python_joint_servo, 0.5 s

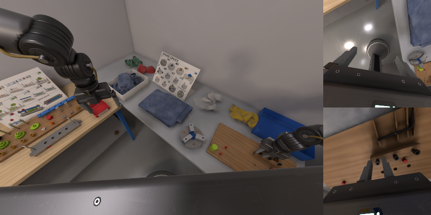R joints 74 86 -125 94 -39 -4 -39, 261 -628 59, -1 0 -100, -70 -72 0, 28. L joints 129 32 -127 128 -59 17 -167, 431 238 369, 0 0 -100, 22 -97 0, 110. Torso joints 924. Base. Camera 124 -5 762, 60 -3 -80, -6 -100 0
right.servo_j([1.285, 1.497, -2.180, 1.648, -0.685, -0.076, -0.678])
right.gripper.move(0.028)
left.servo_j([2.245, 0.557, -2.209, 2.227, -1.038, 0.304, -2.919])
left.gripper.move(0.110)
torso.move(0.924)
base.move(0.000, 0.000, 0.000)

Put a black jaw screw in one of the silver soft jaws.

right.servo_j([1.283, 1.497, -2.180, 1.654, -0.684, -0.090, -0.675])
right.gripper.move(0.000)
